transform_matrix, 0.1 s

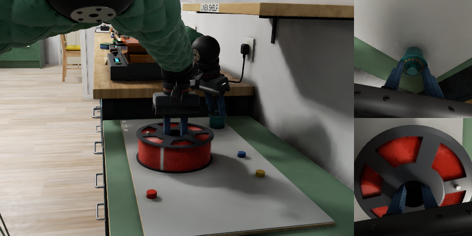R 660 -213 60, 0 -1 -100, -100 7 0, 30. L 870 5 67, 29 10 -95, -34 94 0, 40. Camera 388 -1077 388, 29 91 -29, 95 -30 3
right matrix: -0.067 -0.998 0.001 0.660 -0.998 0.067 -0.005 -0.213 0.005 -0.002 -1.000 0.060; gripper: 0.030
left matrix: -0.897 -0.337 0.287 0.870 -0.320 0.942 0.105 0.005 -0.305 0.002 -0.952 0.067; gripper: 0.040

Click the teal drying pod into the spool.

right matrix: -0.222 -0.975 0.002 0.660 -0.975 0.222 0.004 -0.213 -0.004 -0.001 -1.000 0.039; gripper: 0.035
left matrix: -0.897 -0.336 0.286 0.870 -0.320 0.942 0.104 0.005 -0.304 0.002 -0.953 0.067
